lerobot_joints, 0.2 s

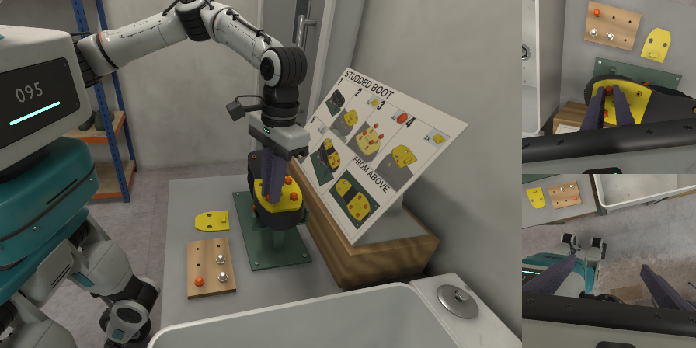R joints -17 129 76 110 -31 114 -114, 236 -229 446, 0 0 -100, 0 -100 0, 128. L joints 114 15 -117 74 119 -79 90, 536 91 180, 0 0 -100, -65 76 0, 17. Torso joints 327. Base. Camera 549 -387 536, -7 84 -54, 99 12 6
{"right_j1.pos": -17.4, "right_j2.pos": 128.9, "right_j3.pos": 75.5, "right_j4.pos": 110.1, "right_j5.pos": -31.2, "right_j6.pos": 113.5, "right_j7.pos": -113.9, "right_grip.pos": 100, "left_j1.pos": 114.3, "left_j2.pos": 15.4, "left_j3.pos": -117.2, "left_j4.pos": 73.7, "left_j5.pos": 118.7, "left_j6.pos": -78.6, "left_j7.pos": 90.2, "left_grip.pos": 13, "t1.pos": 326.6, "forward.pos": 0.0, "left.pos": 0.0, "turn_left.pos": 0.0}

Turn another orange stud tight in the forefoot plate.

{"right_j1.pos": -17.4, "right_j2.pos": 129.0, "right_j3.pos": 75.6, "right_j4.pos": 109.8, "right_j5.pos": -31.1, "right_j6.pos": 113.7, "right_j7.pos": -113.9, "right_grip.pos": 100, "left_j1.pos": 112.8, "left_j2.pos": 16.1, "left_j3.pos": -114.5, "left_j4.pos": 73.5, "left_j5.pos": 116.5, "left_j6.pos": -80.3, "left_j7.pos": 63.8, "left_grip.pos": 0, "t1.pos": 325.2, "forward.pos": 0.0, "left.pos": 0.0, "turn_left.pos": 0.0}
